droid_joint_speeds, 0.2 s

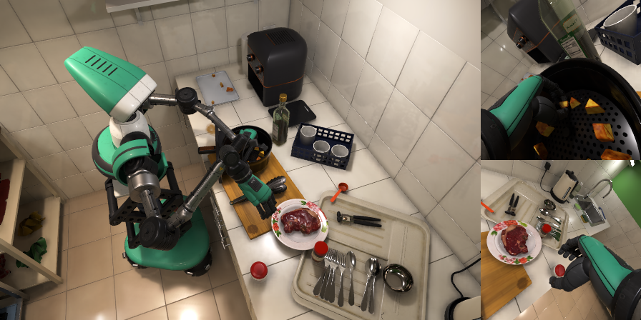R joints 122 93 -80 109 63 -109 58, 391 -532 262, -1 0 -100, 55 -84 0, 54, tips 15 12 124, 21 81 126, 4 81 126, -12 82 122, -27 84 109. L joints 97 -21 -99 51 52 -111 118, 539 -106 56, 14 19 -97, -60 -76 -24, 13, tips 15 -32 124, 24 -59 125, 6 -60 125, -10 -42 56, -22 -42 51. Torso joints 242. Base. Camera 171 -998 1123, 20 60 -77, 93 -36 -4

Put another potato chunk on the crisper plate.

[0.00, 0.00, 0.00, 0.00, 0.00, 0.00, 0.00, 0.44, 0.000, 0.000, 0.000, 0.000, 0.000, 0.000, 0.000, 0.000, 0.000, 0.000, 0.000, 0.000, 0.000, 0.000, 0.000, 0.00, 0.00, 0.00, 0.00, 0.00, 0.00, 0.00, 1.00, 0.000, 0.007, 0.005, -0.001, -0.008, 0.002, 0.000, 0.000, 0.000, 0.000, 0.000, 0.000, 0.000, 0.000, 0.000, 0.000, 0.000, 0.000, 0.00]
